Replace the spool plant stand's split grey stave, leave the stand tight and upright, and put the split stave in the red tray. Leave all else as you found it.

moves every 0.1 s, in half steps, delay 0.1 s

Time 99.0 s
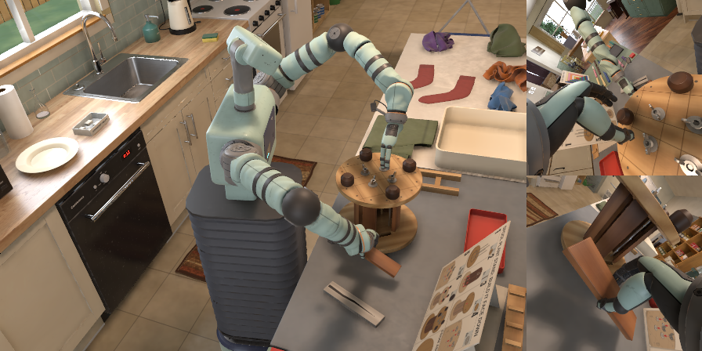C537 R551781520502598518561485578039t514513605i516565605m503565605e500684469 L569724558500600500536500593058t512496604i518425605m504425605e543653636

R544456481543522533500e515518507 Le500502493
R540462486543520533500e508536498 Le499498494
R534468491544520531500e507544497
R528476501544520531500e512550500
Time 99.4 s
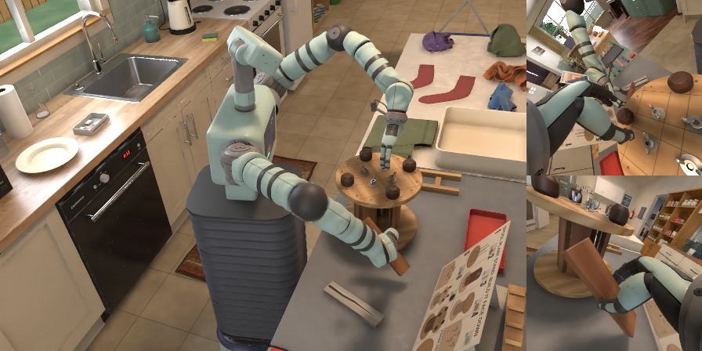C537 R562770516481582554579480558040t512514605i516565605m504566606e504688471 L569724558500600500536500593058t512496604i518425605m504425605e543653636

R525480509545520529500e517548506
R521486516545518529500
R517492521545516529500 L499502497
R513498525548514529500 L504526472
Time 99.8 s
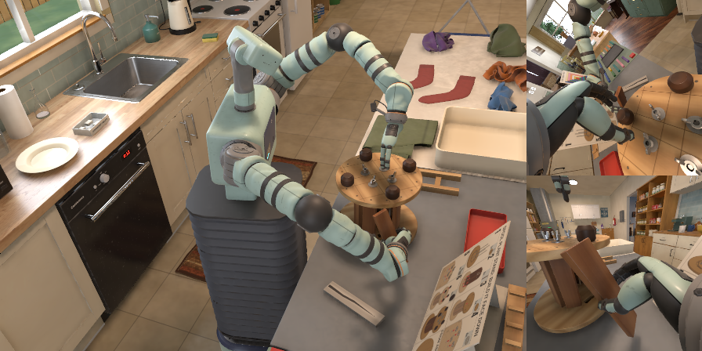C537 R567766519474553581590484540040t512514605i516565605m504566606e508698473 L569724558500600500536500593058t512496604i518425605m504425605e543653635

R509502527551514528500 L511550445
R506506528549512527500 L513560444499498502500
R504512531549508524500 L508558455
R506518542544506521500 L502550478
